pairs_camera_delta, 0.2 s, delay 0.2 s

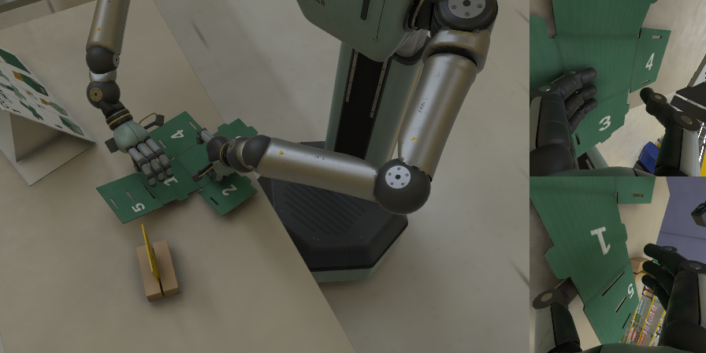R -262 5 1349, 50 86 8, 41 -16 -90, 66, tips 0 -43 145, 23 41 147, 0 40 146, -23 40 146. L -137 -55 1399, -41 -4 91, -47 -85 -25, 56, tips 0 39 145, 23 -34 146, 0 -35 146, -23 -35 146. Camera 1198, 0 -53 -85

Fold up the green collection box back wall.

R: position x=+0 y=-2 z=+0 rotation rx=-0.7 ry=-1.1 rz=-0.2 grip=-2 thumb thumb_x=+0 thumb_y=+0 thumb_z=+1 index index_x=+0 index_y=-4 index_z=+0 middle middle_x=+0 middle_y=-4 middle_z=+0 ring ring_x=+0 ring_y=-4 ring_z=+0 | L: position x=+1 y=+3 z=+6 rotation rx=+0.2 ry=+0.2 rz=-0.1 grip=+6 thumb thumb_x=+0 thumb_y=+0 thumb_z=+0 index index_x=+0 index_y=-7 index_z=+1 middle middle_x=+0 middle_y=-6 middle_z=+1 ring ring_x=+0 ring_y=-4 ring_z=+0
